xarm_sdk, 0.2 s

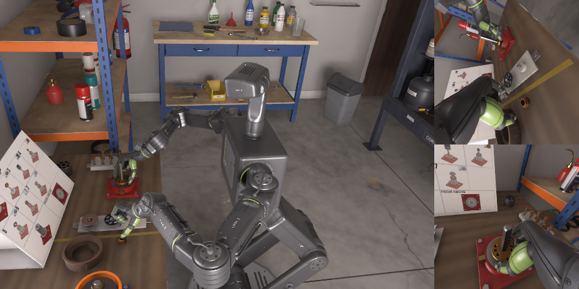R 497 -169 50, 31 36 -88, 78 -62 2, 37, tips 16 12 124, 15 82 126, 6 45 63, -10 43 56, -22 42 51. L 487 128 63, 51 14 -85, -25 97 0, 24, tips 15 -20 124, 15 -74 126, 7 -43 74, -10 -40 66, -21 -39 59. Base. Camera 370 1039 992, -18 -82 -54, -98 17 6
right.set_servo_cartesian([496.7, -169.5, 50.0, 178.7, -28.3, 52.2])
right.set_gripper_position(324)
right.move_thumb(16.3, 11.8, 124.5)
right.move_index(15.0, 82.0, 125.8)
right.move_middle(6.2, 44.8, 62.8)
right.move_ring(-10.1, 43.3, 55.8)
right.move_little(-22.1, 41.8, 51.0)
left.set_servo_cartesian([487.1, 128.5, 63.3, 179.7, 31.6, -165.5])
left.set_gripper_position(209)
left.move_thumb(14.7, -19.8, 124.3)
left.move_index(15.2, -73.7, 125.5)
left.move_middle(6.6, -43.2, 74.5)
left.move_ring(-9.8, -40.0, 66.3)
left.move_little(-21.4, -39.2, 59.3)
base.move(0.0, 0.0, 0.0)

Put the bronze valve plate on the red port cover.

right.set_servo_cartesian([496.6, -168.8, 48.9, 178.5, -28.2, 52.3])
right.set_gripper_position(350)
right.move_thumb(16.3, 8.8, 124.5)
right.move_index(15.0, 85.0, 125.8)
right.move_middle(6.2, 44.9, 62.8)
right.move_ring(-10.2, 43.5, 55.6)
right.move_little(-21.7, 41.9, 51.1)
left.set_servo_cartesian([487.0, 128.6, 63.4, 179.7, 31.6, -165.5])
left.move_thumb(14.8, -19.7, 124.3)
left.move_index(14.8, -73.6, 125.5)
left.move_middle(6.5, -43.3, 74.2)
left.move_ring(-9.9, -40.0, 66.1)
left.move_little(-21.0, -39.2, 59.7)
